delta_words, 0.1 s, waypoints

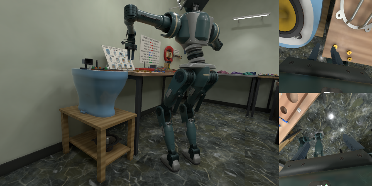R 548 -177 1618, 0 100 -1, 91 0 42, 110. L -81 -72 1261, 0 100 -1, 60 1 80, 37. Base. Camera 846, 1 18 98, 100 -5 0

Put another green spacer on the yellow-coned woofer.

R right 0 tipaway 0 L right 81 away 126 tipaway 0 B500500500
